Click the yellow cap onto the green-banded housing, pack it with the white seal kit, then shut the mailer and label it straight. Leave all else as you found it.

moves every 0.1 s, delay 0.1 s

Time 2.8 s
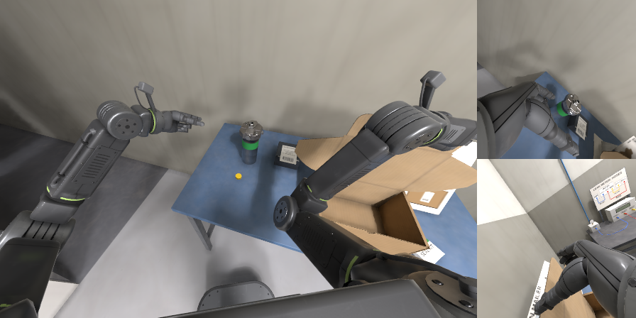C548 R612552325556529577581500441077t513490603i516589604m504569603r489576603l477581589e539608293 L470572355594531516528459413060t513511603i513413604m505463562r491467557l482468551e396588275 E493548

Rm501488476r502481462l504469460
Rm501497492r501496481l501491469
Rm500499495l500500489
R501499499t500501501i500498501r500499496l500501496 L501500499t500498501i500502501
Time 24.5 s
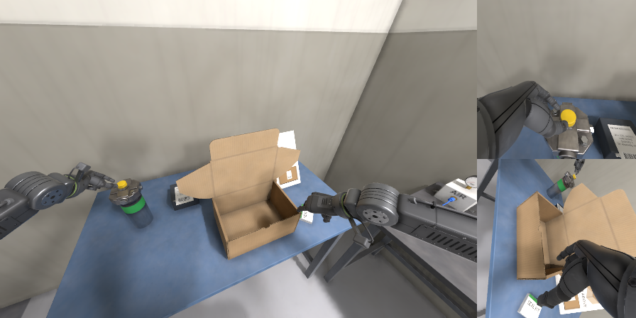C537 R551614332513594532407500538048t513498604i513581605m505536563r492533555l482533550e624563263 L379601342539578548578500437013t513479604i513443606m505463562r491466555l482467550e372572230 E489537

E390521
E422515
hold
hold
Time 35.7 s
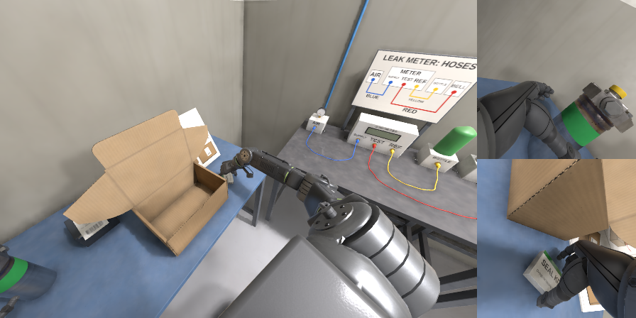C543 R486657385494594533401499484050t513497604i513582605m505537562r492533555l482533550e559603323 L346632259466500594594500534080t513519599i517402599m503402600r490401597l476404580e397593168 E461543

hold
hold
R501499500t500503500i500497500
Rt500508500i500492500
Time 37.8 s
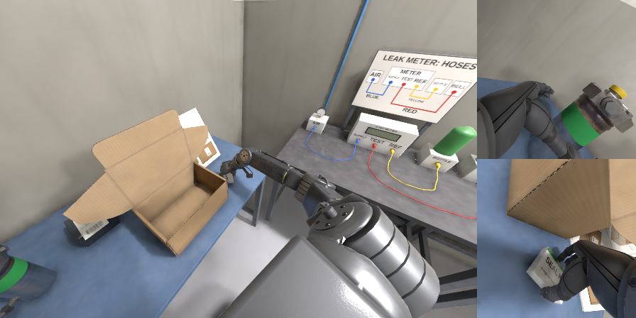C543 R486656386494594533401500484032t513509605i513570606m505537554r492533549l482533544e559602323 L346633259466500594594500534080t513519599i517402599m503402600r490401597l476404580e397593168 E461543

R498449494497510510500
R497439491495515514500
R496431487494518518500r499501499l500501499
R495428486493520520500
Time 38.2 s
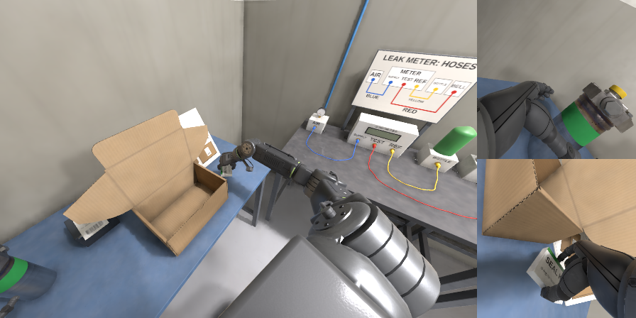C543 R485639385489594532401490495033t513509605i513570606m505538553r492534548l482534543e566598323 L346632259466500594594500534080t513519599i517402599m503402600r490401597l476404580e397593167 E461543

R492431484493520520500
R489438482493519520500
R483449478494517518500
R478460474494516516500
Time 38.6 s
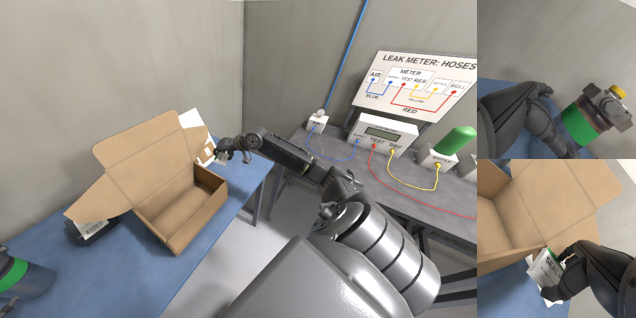C543 R481615379474592529407468520033t513509605i513570606m505538553r491535547l482535542e574594321 L346632259466500594594500534080t513519599i517402599m503402600r490401597l476404580e397593168 E461543

R472473470495514514500
R466486466496512512500
R459501462497510510500
R454512458498508508500
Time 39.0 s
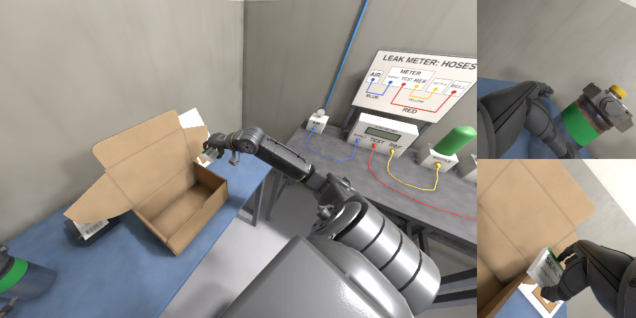C543 R472604370464589529419455538033t513509605i513570606m505538553r491535547l482535542e570601319 L346632259466500594594500534080t513519599i517402599m503402600r490401597l476404580e397593168 E461543

R450520456498507507500
R449523455498506506500
R456521461499504505500
R467516469499503504500
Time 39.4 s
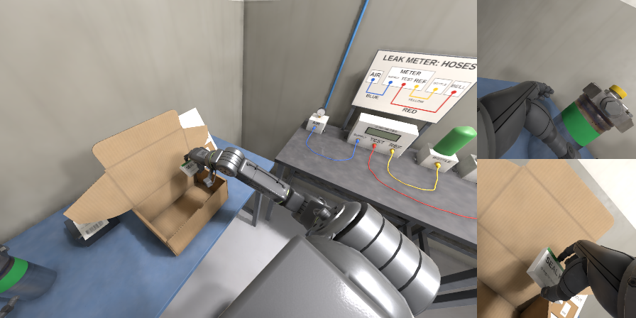C543 R454610355459586530428449547033t513509605i513570606m505538553r491535547l482535542e554616310 L346633259466500594594500534080t513519599i517402599m503402600r490401597l476404580e397593168 E461543

R482510482
hold
hold
R501499500
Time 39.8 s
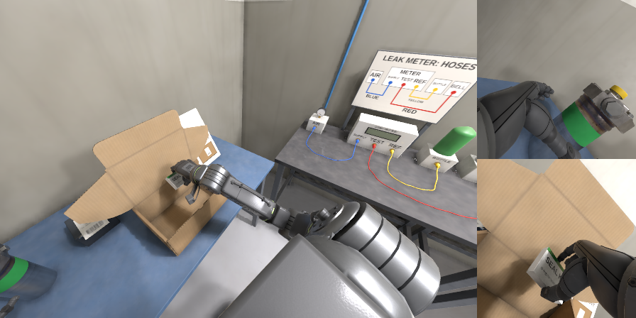C543 R445614347457585530431447549033t513509605i513570606m505538553r491535547l482535542e545622303 L346633259466500594594500534080t513519599i517402599m503402600r490401597l476404580e397593168 E461543

R501499500
R501501500
R500509501498500497500
R499519502496500493500
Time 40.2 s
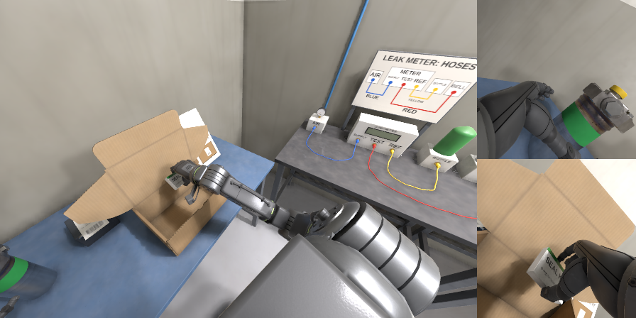C543 R445615347457585530431447549033t513509605i513570606m505538553r491535547l482535542e545622303 L346633259466500594594500534080t513519599i517402599m503402600r490401597l476404580e397593168 E461543

R496532504492500488500
R494542505489500485500
R493548506488500483500t502520497r500501500
R494549505488500482500
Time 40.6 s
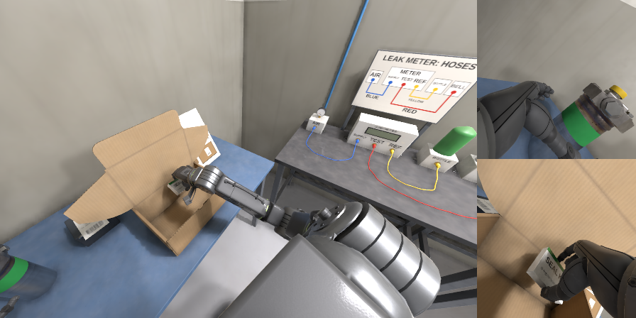C543 R443627348470593521424463554033t513509605i513570606m505538553r491535547l482535542e542622305 L346633259466500594594500534080t513519599i517402599m503402600r490401597l476404580e397593168 E461543

R495548505488500482500
R495547504488500483500
R495543503489500485500
R497537503492500488500
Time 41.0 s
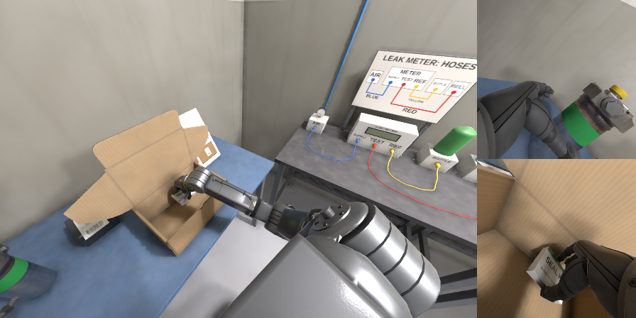C543 R442645350491599507419489557033t513509605i513570606m505538553r491536547l482535542e535620307 L346633259466500594594500534080t513519599i517402599m503402600r490401597l476404580e397593168 E461543

R499528501495500492500
R500520501
R501516500499500499500
R501513500t501515498i501484498
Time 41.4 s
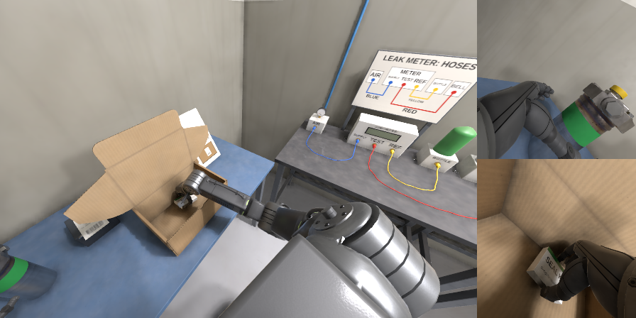C543 R441655350500600500418500558032t513509605i513570606m505538553r491536547l482535542e530619308 L346633259466500594594500534080t513519599i517402599m503402600r490401597l476404580e397593168 E461543

R501509500t500505500i500495500
Rt500499500i500501500
Rt500499500
Rt500499500i500502500
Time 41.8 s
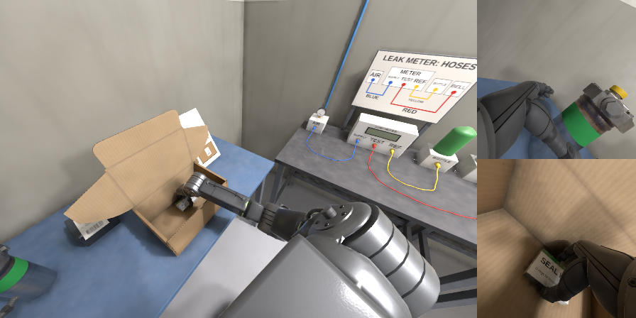C543 R441658350500600500418500558035t513507605i513572606m505538553r491536547l482535542e529620307 L346633259466500594594500534080t513519599i517402599m503402600r490401597l476404580e397593168 E461543

Rt500498500i500502500
Rt500494500i500506500m500500501r500499501l500499501
Ri500505500m500499505r500498503l501498502
Rt500496500i500503500m500498506r500499505l500499503
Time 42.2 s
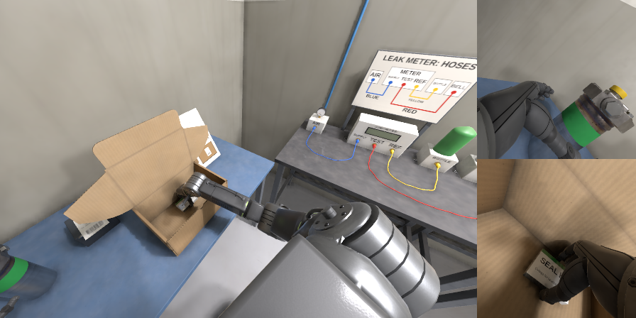C543 R441658350500600500418500558041t513503605i513576606m505538553r491535547l481535543e529620307 L346633259466500594594500534080t513519599i517402599m503402600r490401597l476404580e397593168 E461543

Rt500499500m500499506r500499504l501498503
Rm500500505l500499504
Rr500500502l500500503
Rr500500502l500500503
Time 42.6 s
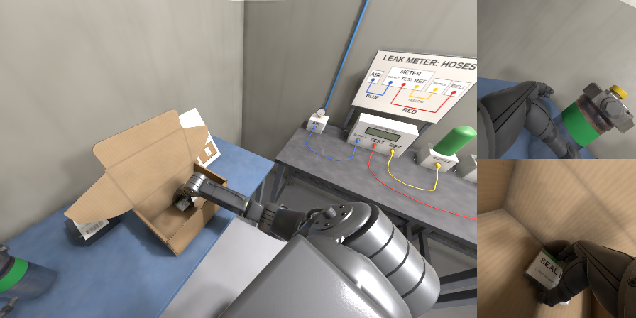C543 R441658350500600500418500558043t513501605i513577606m505536560r492534552l482533547e529620307 L346633259466500594594500534080t513519599i517402599m503402600r490401597l476404580e397593168 E461543

Rm500500501
Rm500500501r500500502
Rr500500502l501500501
E502500
E515498
E541496
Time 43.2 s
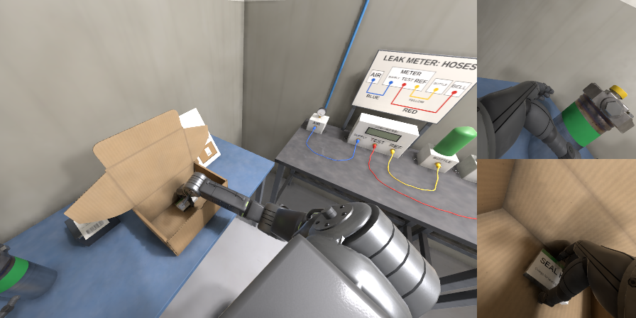C543 R442658350500600500419500558043t513501605i513577606m505536562r492534555l482533550e529620307 L346633260466500594594500534080t513519599i517402599m503402600r490401597l476404580e397593168 E461543

E573492
E606488
E632485
E649484
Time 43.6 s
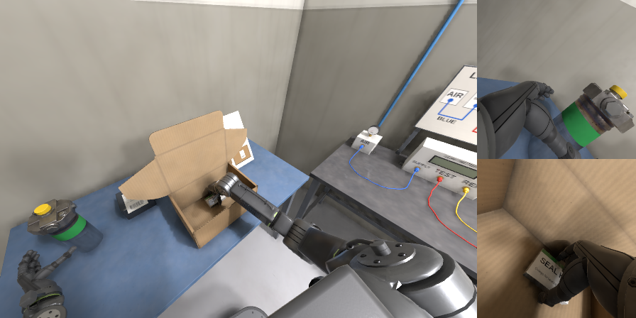C541 R482659362500600500441500580043t513501605i513577606m505536562r492534555l482533550e552620294 L363633305497500600600500503080t513519599i517402599m503402600r490401597l476404580e383594203 E479541

E655483
E650484
E634485
E608488
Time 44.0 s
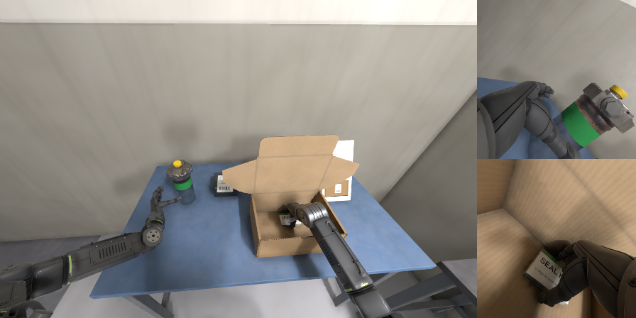C537 R565660345500600500501500600043t513501605i513577606m505536562r492534555l482533550e580622248 L436635371558500582582500442080t513519599i517402599m503402600r490401597l476404580e390595277 E516537

E574492
R500500498
hold
hold
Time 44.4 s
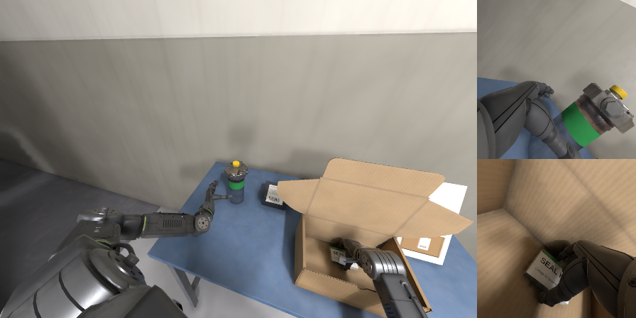C535 R598661318500600500532500595043t513501605i513577606m505536562r492534555l482533550e582623222 L484636383580500559559500420080t513519599i517402599m503402600r490401597l476404580e411596309 E534535

hold
hold
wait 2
R500490498502500499500
R500480497505500498500
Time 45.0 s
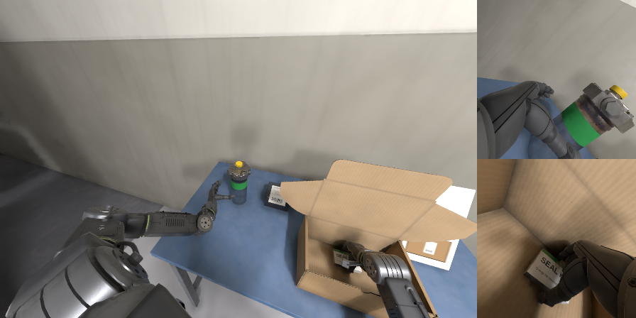C535 R599661317500600500533500594043t513501605i513577606m505536562r492534555l482533550e582623221 L486636384581500559559500419080t513519599i517402599m503402600r490401597l476404580e412596310 E535535

R499466495509500497500
R499456493511500496500
R499447488515500495500
R500442483519500494500
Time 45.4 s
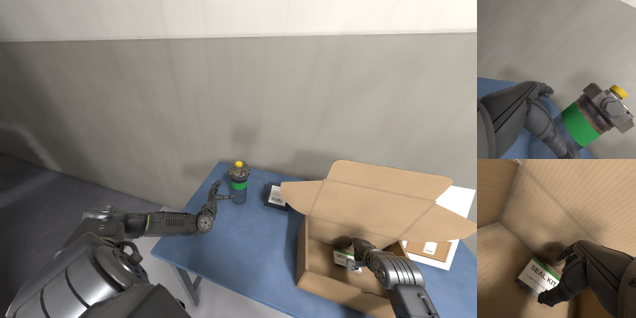C535 R599649316504599511533489594043t513501605i513577606m505536562r492534555l482533550e583623217 L486636384581500559559500419080t513519599i517402599m503402600r490401597l476404580e412596310 E535535

R501437477523500493500
R501435474523500492500
R498442477
R494453484503500499500 L500499499
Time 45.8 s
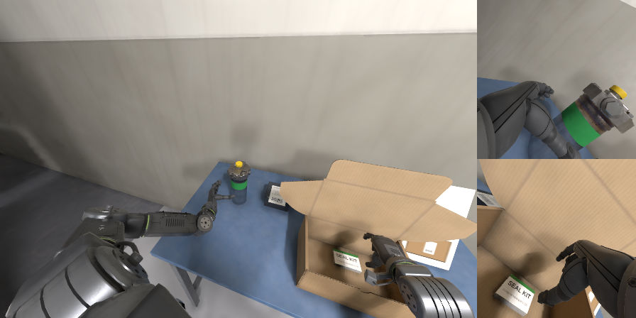C535 R599627310513592536531462587043t513501605i513577606m505536562r492534555l482533550e585624205 L486635384581500559559500419080t513519599i517402599m503402600r490401597l476404580e412596310 E535535

R491470494490499504500e519486522
R487481503481499507500e540466533
R484489508476499509500e568432533
R488493506475500509500e575411529
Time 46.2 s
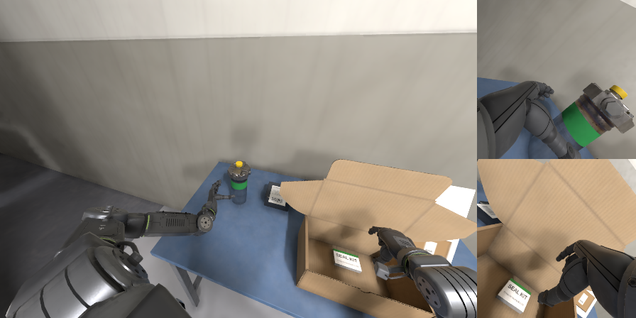C535 R595616308509596525531474591043t513501605i513577606m505536562r492534555l482533550e591619209 L486635384581500559559500419080t513519599i517402599m503402600r490401597l476404580e412596310 E535535

R494497501477501508500e558413525
R499498498485502506500e531443516
hold
hold
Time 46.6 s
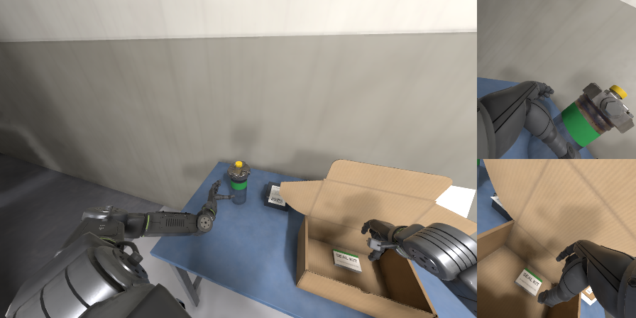C535 R592616309501600501533499594043t513501605i513577606m505536562r492534555l482533550e612592218 L486636384581500559559500419080t513519599i517402599m503402600r490401597l476404580e411596309 E535535

hold
hold
Le500504497
Le499512490
Le499521480
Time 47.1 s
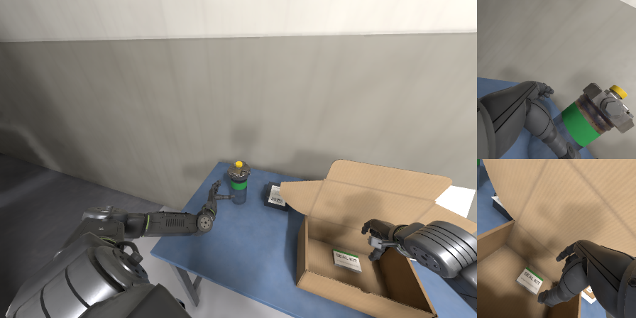C535 R592615309500600501534499594043t513501605i513577606m505536562r492534555l482533550e613590218 L486635384581500559559500419080t513519599i517402599m503402600r490401597l476404580e412596309 E535535

L500499498e500527473
Le503531468
Le506534465
L499499499e511536463
